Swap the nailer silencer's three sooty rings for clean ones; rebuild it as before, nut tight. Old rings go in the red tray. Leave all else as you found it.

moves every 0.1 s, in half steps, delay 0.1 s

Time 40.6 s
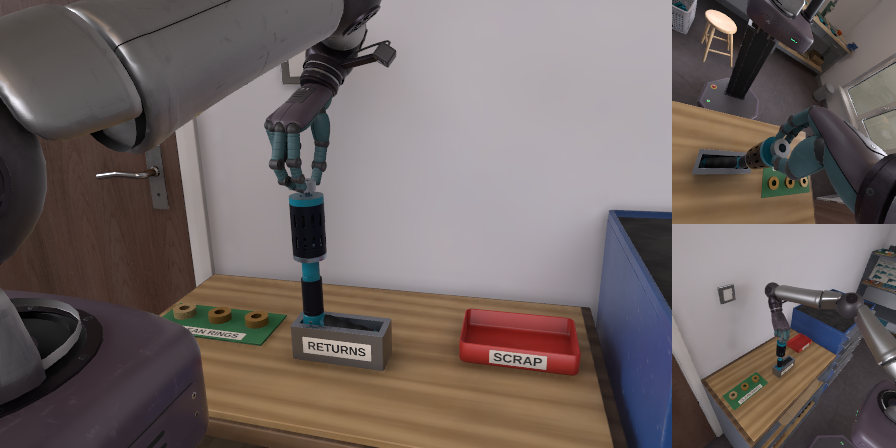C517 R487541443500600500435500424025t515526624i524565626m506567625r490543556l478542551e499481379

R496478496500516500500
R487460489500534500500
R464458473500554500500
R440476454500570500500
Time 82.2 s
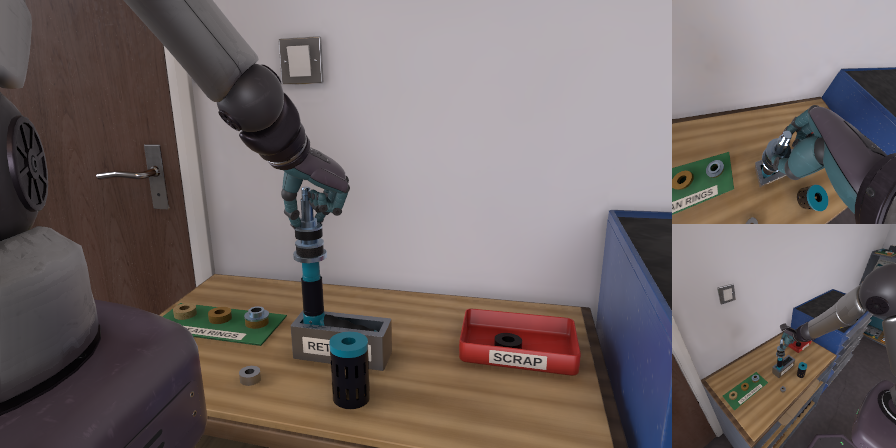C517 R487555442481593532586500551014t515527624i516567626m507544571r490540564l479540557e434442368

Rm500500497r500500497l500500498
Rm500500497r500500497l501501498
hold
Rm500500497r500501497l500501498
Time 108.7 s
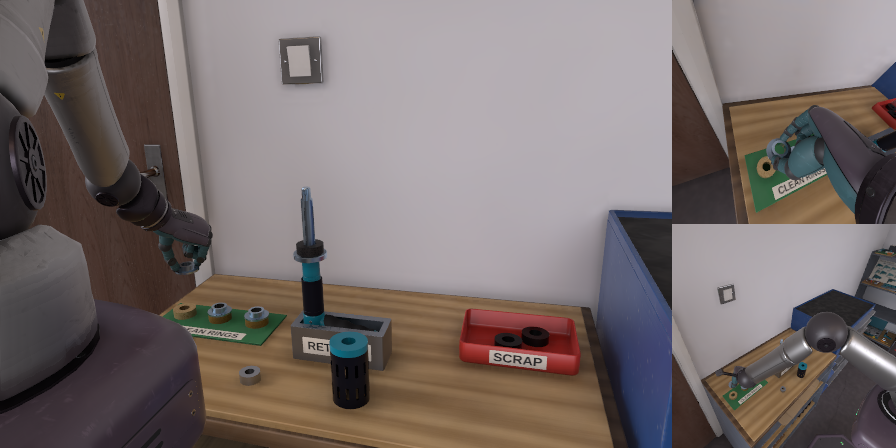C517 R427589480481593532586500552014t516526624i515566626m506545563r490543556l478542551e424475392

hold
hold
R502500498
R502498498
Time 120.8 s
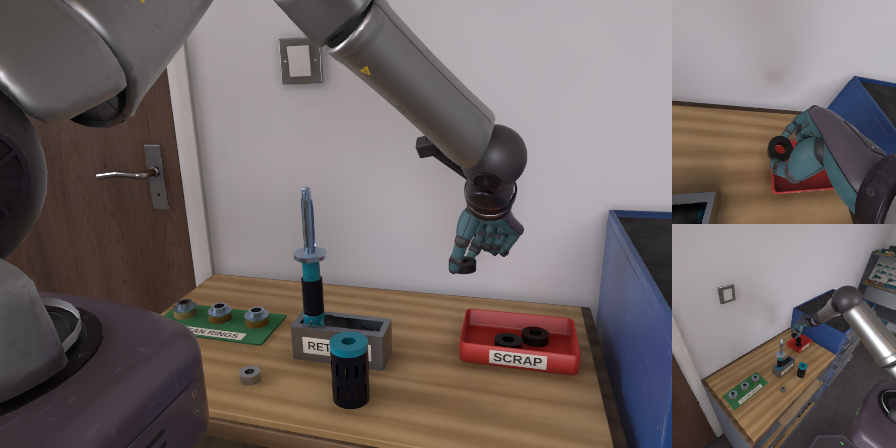C517 R548578444471593524565500576023t515521624i515572625m507545562r490542556l478542551e483471384

R536598499e547596508
R516570499
R504538498500500500500
hold
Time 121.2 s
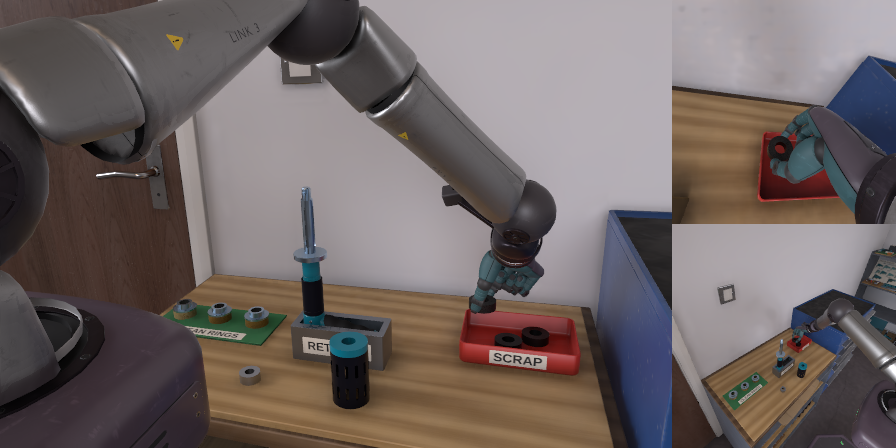C517 R554594444471593524562500578023t515521624i515572625m507545562r490542556l478542551e493489386

R498502500
hold
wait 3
Rt502511498
R498498500
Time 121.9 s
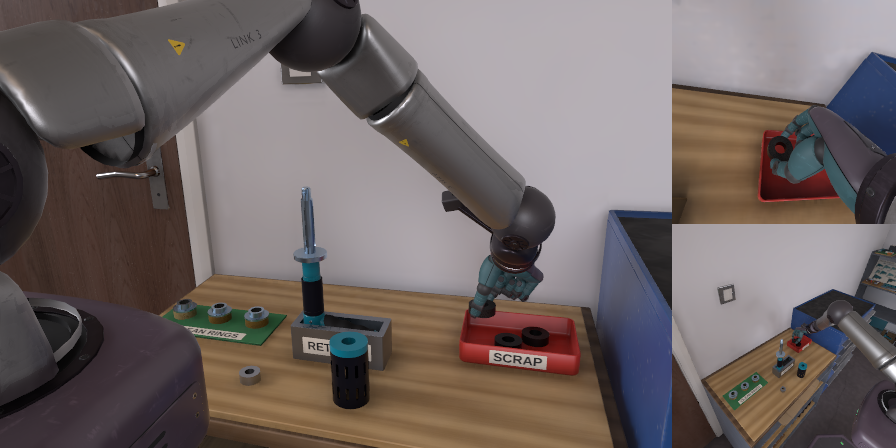C517 R554595444471593523562500578023t515521624i515572625m507545562r490542556l478542551e493489386

hold
hold
R498514498
R498532498
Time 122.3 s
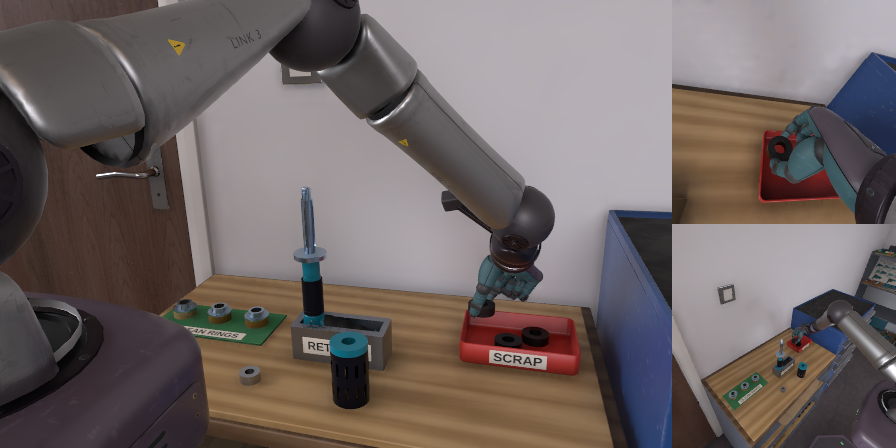C517 R554595444471593523563500578023t516521624i515572625m507545562r490542556l478542551e493489386

R498550498
R500556498
R500552498
R500542498
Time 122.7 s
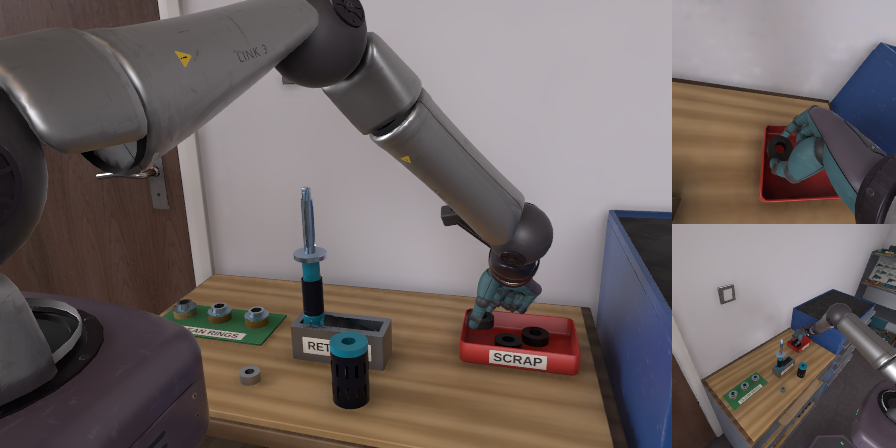C517 R554603444471593523562500578023t516521624i515572625m507545562r490542556l478542551e496496386

R498526498
hold
R498504498
hold
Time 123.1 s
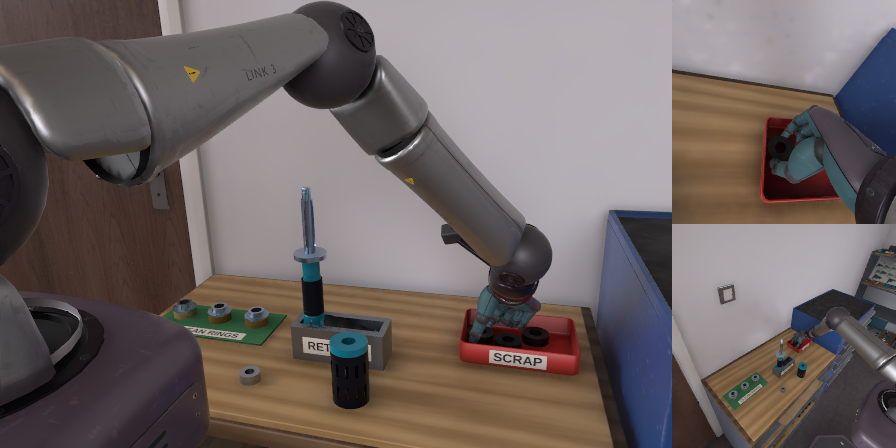C517 R554607444471593523562500578023t516521624i515572625m507545562r490542556l478542551e496498386

hold
hold
Rt500506499i501494499
Rt499500500i500499500
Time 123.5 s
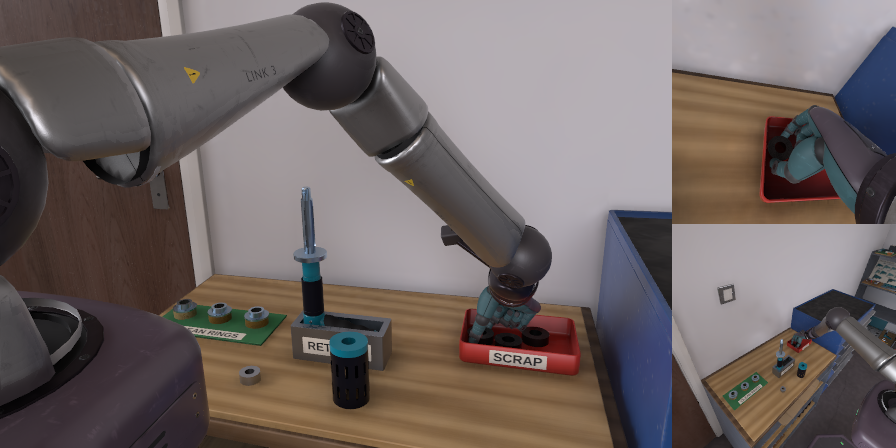C517 R554607444471593523562500578023t516521624i515572625m507545562r490542556l478542551e497498386

Rt500498500i500502500
Rt500496500i500504500
Rt500494500i500507500m500499503r500499502l500499501
Rm500499506r500497503l500498505
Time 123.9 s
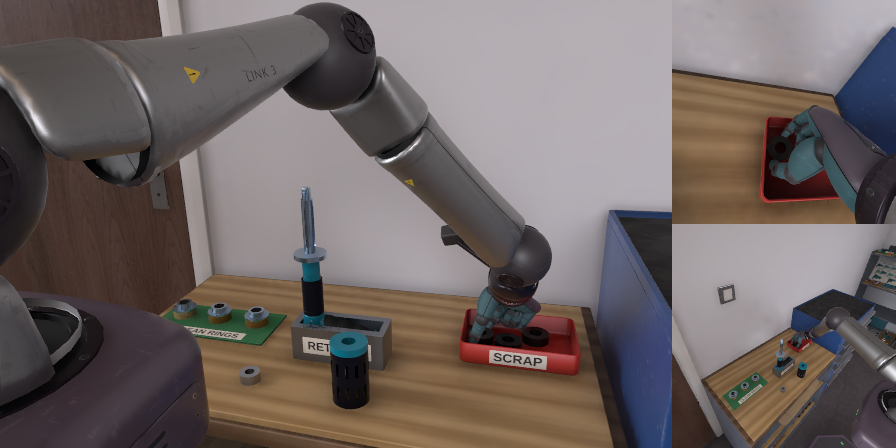C517 R554607444471593523562500578028t516517624i515575625m507545563r490542556l478542551e497498386

Rt500498500r500499506l500499504
Rm500500506r500499504l501498504
R498484500m500500506l501499504
R498460500r500500502l501500504
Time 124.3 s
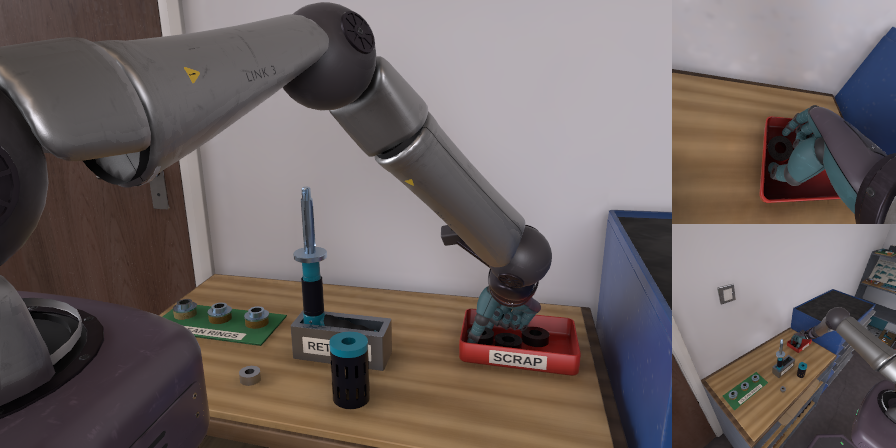C517 R554607444471593523563500578033t516514624i515580625m507544572r490540562l478539557e496498386

R498428500500502498500t500498500i500502500r500500502
R494400497r500500502e470426503
R488378501500504500500m500500501r500500502l500500501e456410502
R478366502500506500500r500500502e446400499
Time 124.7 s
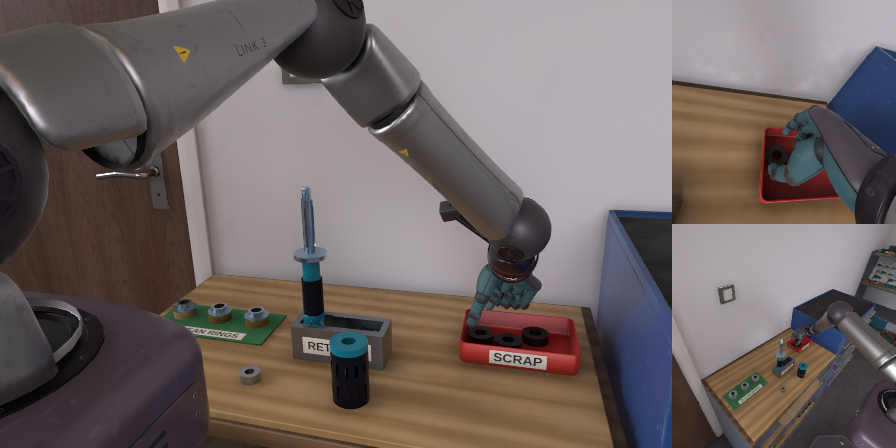C517 R554596444472593524563500577035t515513624i515581625m507544574r490540564l479539559e494491386

R461364508500508500500e436396496
R447368511500508500500e426396491
R430376516500508500500e417400488
R418386519500508500500e411408486
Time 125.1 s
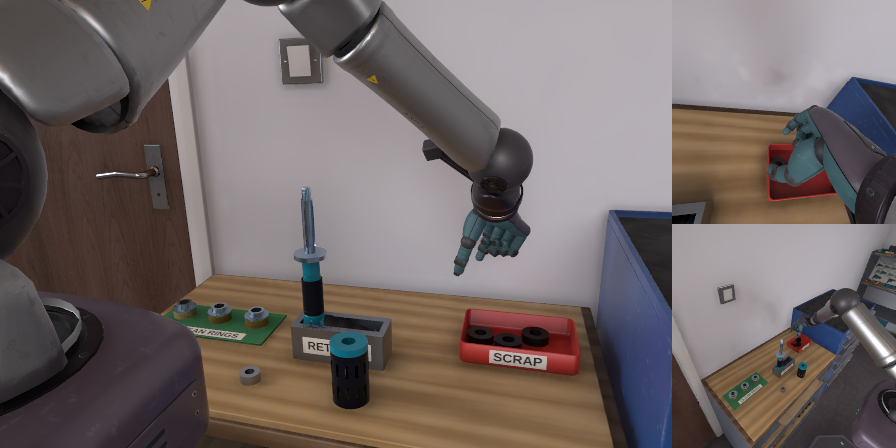C517 R546572446473593525567499574035t515512624i515581625m507544574r490540566l478539560e481470385

R403400523500508500500e405414483
R393412526500508502500e402424479
R383424529500508502500e402432477
R377436531500508500500e402440475
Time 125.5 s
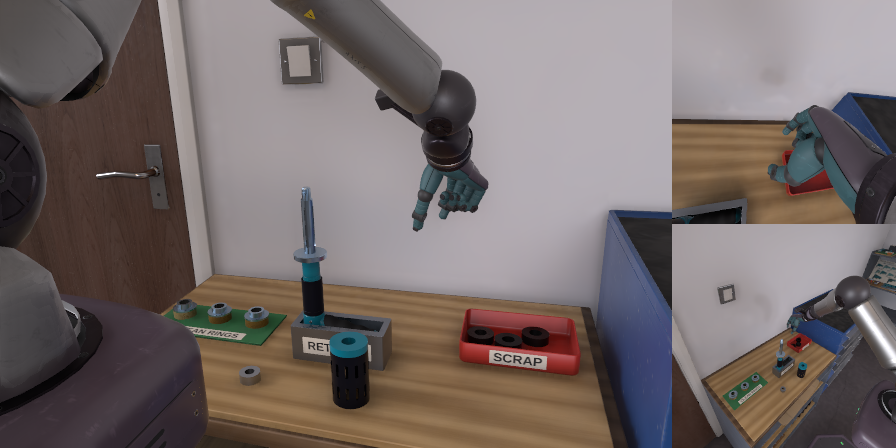C517 R532558450474593527570499571035t515512624i515581625m507544574r490540566l478539560e469459382

R371448530500508500500e404448473
R367458532500508500500e406458473
R365470532500508500500e408468475
R364478534500508500500e407478479
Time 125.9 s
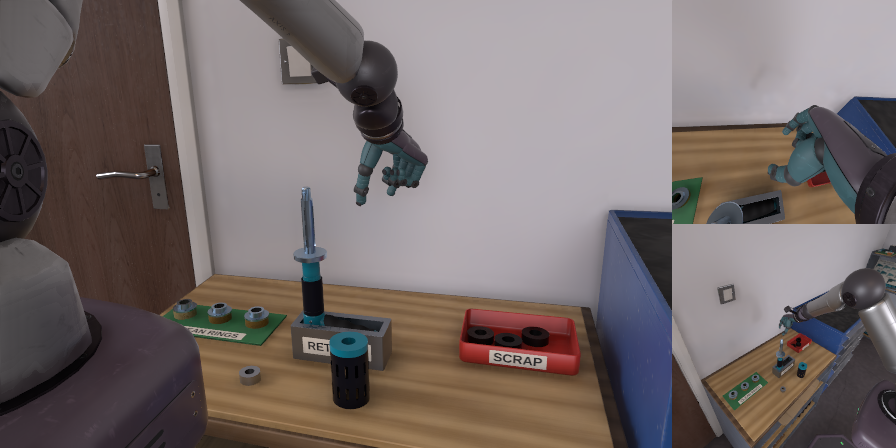C517 R509549457475593528574499567035t515512624i515581625m507544574r490540566l478539560e449448377

R362488534500508500500e407490485
R362496534500508500500e402502491
R362506534500508500500e394516496
R364512534500508500500
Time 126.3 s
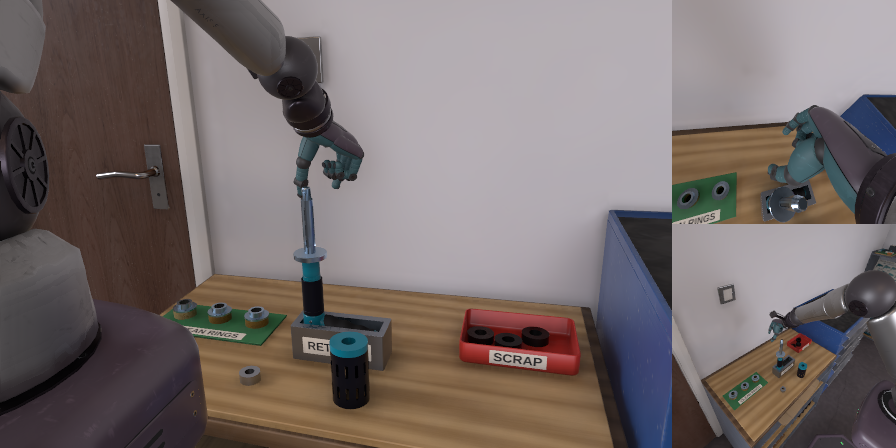C517 R489548462477593529577499564035t515512624i515581625m507544574r490540566l478539560e438446375

R364520534500508502500
R366526534500508502500
R366536534500508500500
R370544532500508500500e358600497
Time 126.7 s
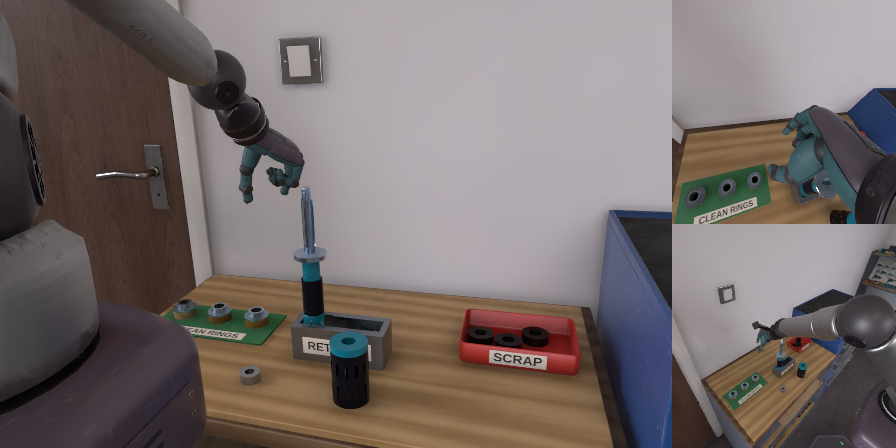C517 R467551468477593530579500561035t515512624i515581625m507544574r490540566l478539560e418452375

R373554530502510500500
R379562529502510500500
R385572530502510500500
R391582528500508500500
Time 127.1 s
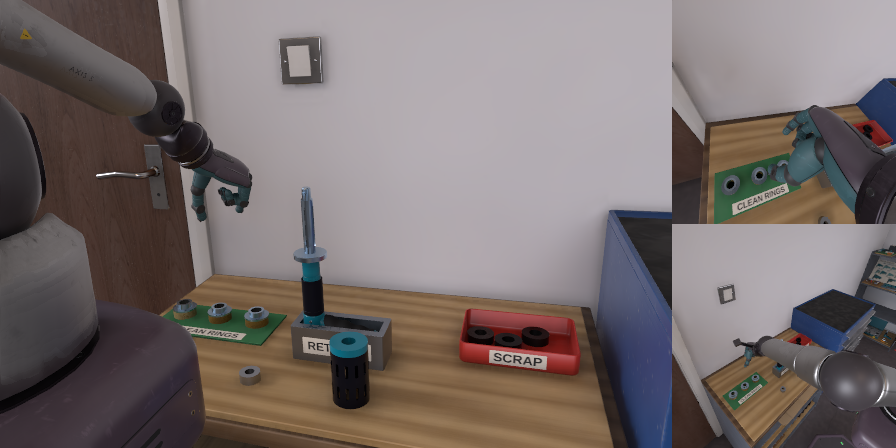C517 R443562474480593531583499556035t515512624i515581625m507544574r490540566l478539560e391475373

R401594523500508502500
R414606520500508502500
R432616516e461632492
R449624511e476628498
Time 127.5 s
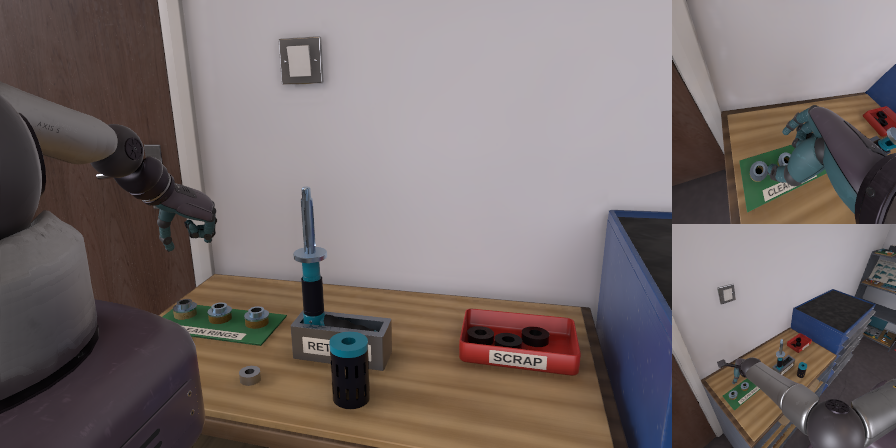C517 R430576478481593531585500553035t515512624i515581625m507544574r490540566l478539560e383490372

R467616507e488606503
R484598501
R494568497
hold
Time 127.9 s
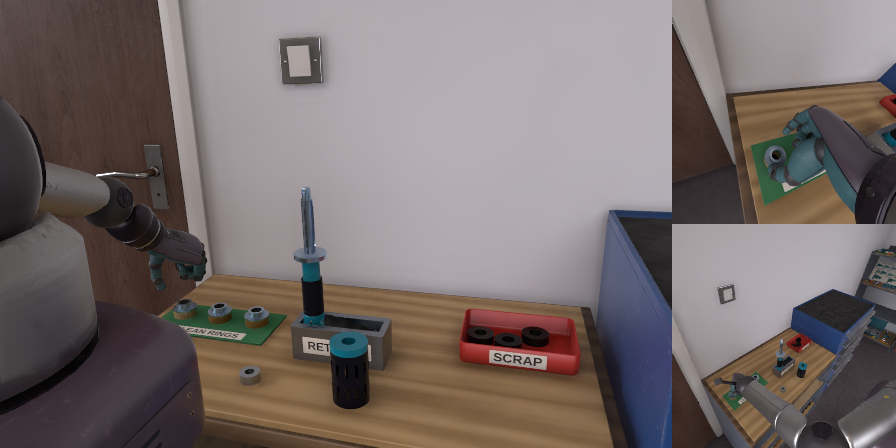C517 R424596479481593532585500552035t515512624i515581625m507544574r490540566l478539560e381511373

R502512498
hold
hold
hold
hold
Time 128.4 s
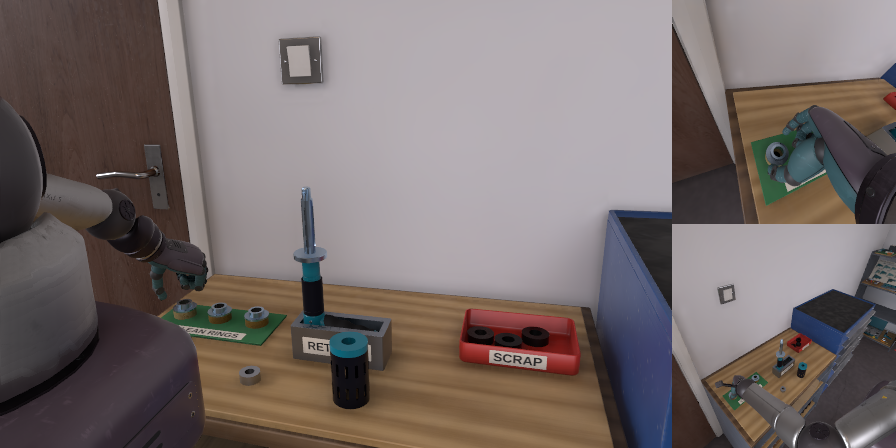C517 R424598479481593532585500552035t515512624i515581625m507544574r490540566l478539560e381512373

hold
hold
R504496496
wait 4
R502520498
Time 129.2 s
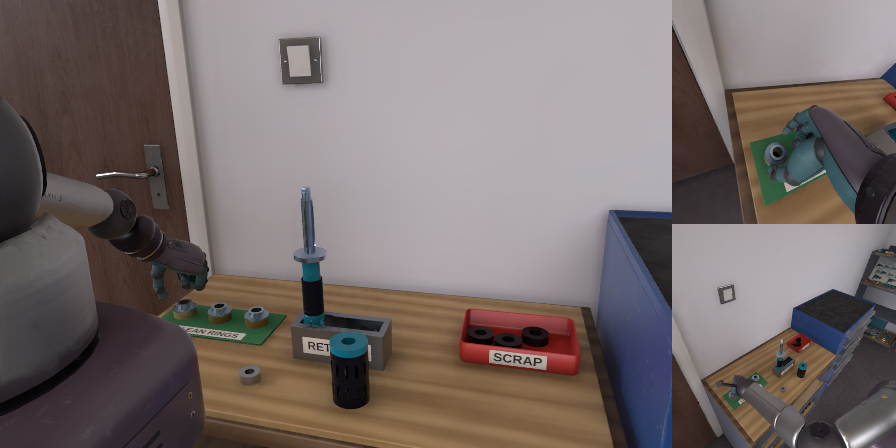C517 R424598479480593532585500552035t515512624i515581625m507544574r490540566l478539560e381511373

R504540498
R506556499
R504552498502502500500
R502536498
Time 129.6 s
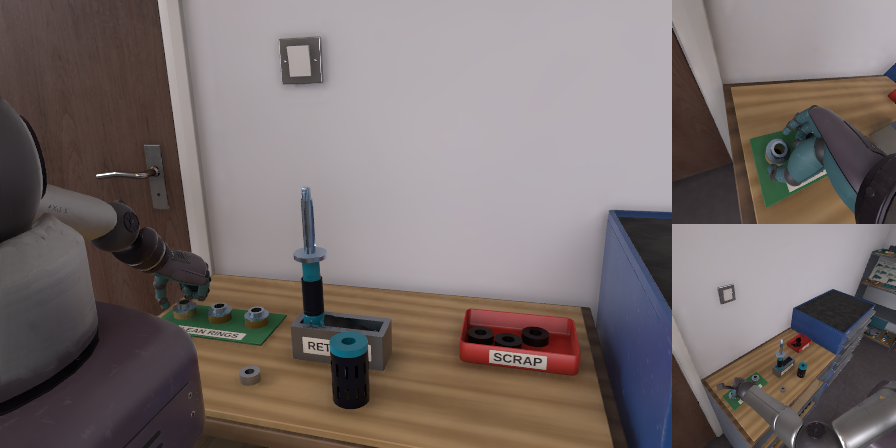C517 R425604480481593532585500552035t515512624i515581625m507544574r490540566l478539560e382515374

hold
R502504498
Rt500505500i500495500
hold
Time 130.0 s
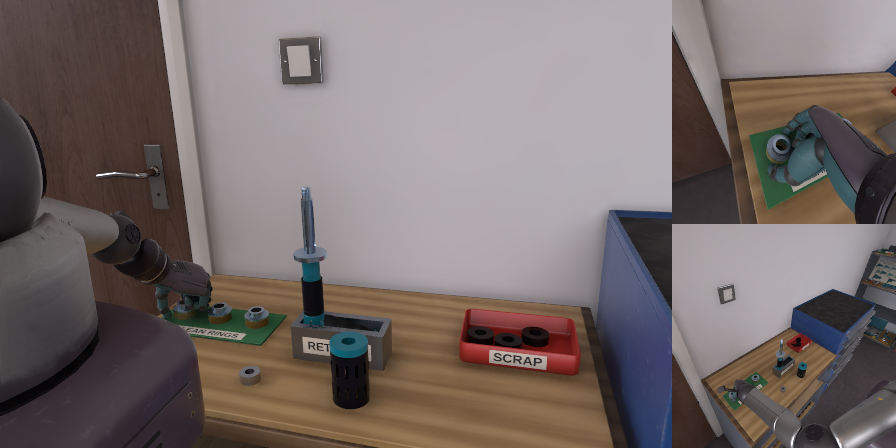C517 R425608480481593533586500551035t515512624i515581625m507544574r490540566l478539560e382519374

Rt500505500i500495500
Rt499504500i500495500
Rt499504500i500495500
Ri500495500
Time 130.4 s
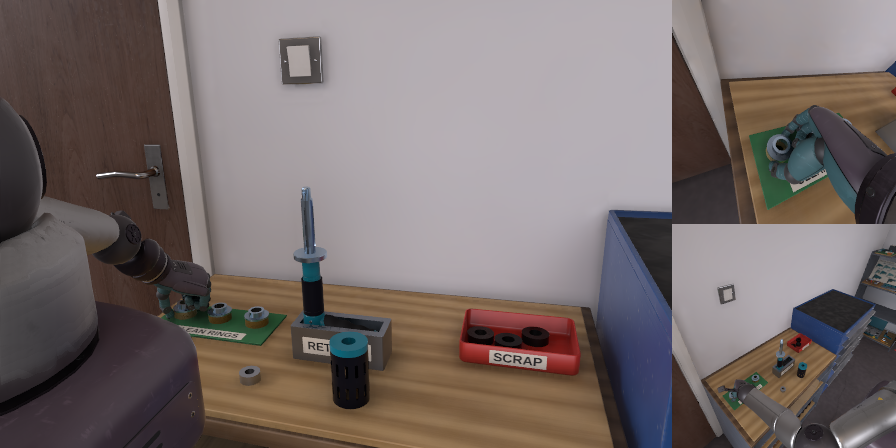C517 R425608480481593533586500551027t516517624i515574625m507544574r490540566l478539560e383519374

Rt500504500i500495500
Rt500501500i500498500
Rt500506499i501494499m500500498r500500499l500500499
Rt500510498i501490497m500500497r500500497l501500497
Rt500512498i501489497m500500497
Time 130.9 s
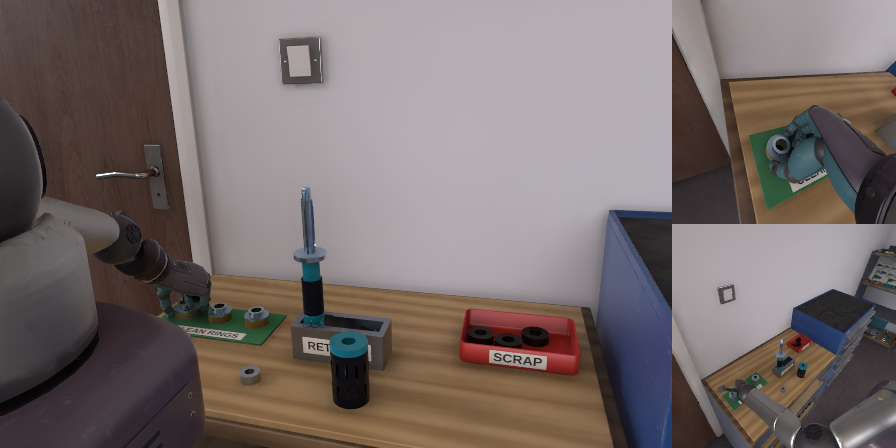C517 R425608480481593532586500551024t515519624i515571626m507544573r490540565l478539559e383519374

Rt500508499i501494499m500500497r500500497l501501497
Rt500504500i501498500m500500497r500500497
Ri500497500m500500497r500500497l500500498
Rm500500497r500501498l500500498
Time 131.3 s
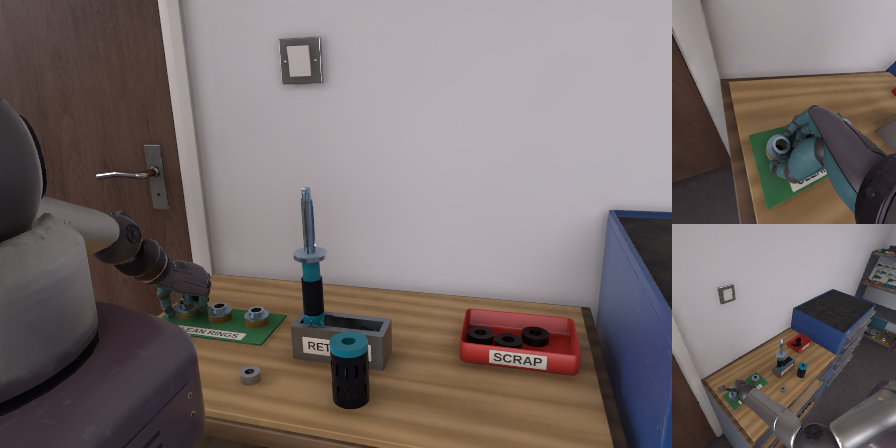C517 R425608480481593532586500551024t515519624i516571625m507544569r490540561l479540556e383519374

Rt500506499i500494499
hold
R502484496
R507460495
